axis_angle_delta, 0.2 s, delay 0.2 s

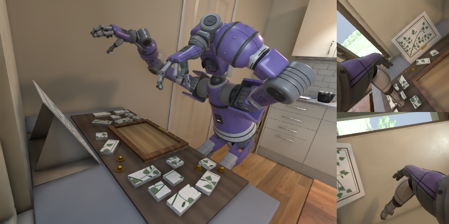R 671 -251 433, 77 -33 -55, 63 57 53, 96, tips 15 -12 123, 23 106 124, 6 106 125, -10 40 66. L 518 154 310, 0 0 -100, -100 0 0, 96, tips 15 12 123, 23 -106 124, 6 -106 125, -10 -40 66. Base. Camera 838 597 383, -54 -79 -30, -84 54 11

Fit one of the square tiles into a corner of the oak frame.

right position: -4.6 1.0 -8.1; rotation: 0.59 0.78 -0.23 32.4; thumb: 0.0 0.0 0.0; index: 0.0 0.0 0.0; ring: 0.1 0.0 0.0
left thumb: 0.0 0.0 0.0; index: 0.0 0.0 0.0; middle: 0.0 0.0 0.0; ring: 0.0 0.0 0.0
base: 0.0 0.0 0.0
